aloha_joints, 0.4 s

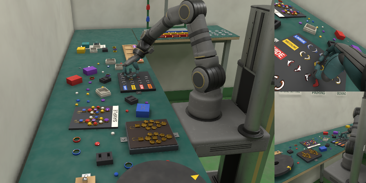R joints 67 20 5 107 45 64 -86, 337 -262 16, -4 34 -94, 99 10 0, 6, tips 15 25 91, 15 50 92, 6 37 55. Torso joints 394. Base. Camera 454 860 504, -12 -89 -45, -99 13 0
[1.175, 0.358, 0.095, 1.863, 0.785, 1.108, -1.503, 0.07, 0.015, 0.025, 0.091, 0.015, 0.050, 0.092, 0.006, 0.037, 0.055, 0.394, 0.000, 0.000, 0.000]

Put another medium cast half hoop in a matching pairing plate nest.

[1.171, 0.361, 0.096, 1.870, 0.794, 1.090, -1.500, 0.02, 0.015, 0.028, 0.090, 0.015, 0.047, 0.090, 0.006, 0.037, 0.056, 0.394, 0.000, 0.000, 0.000]
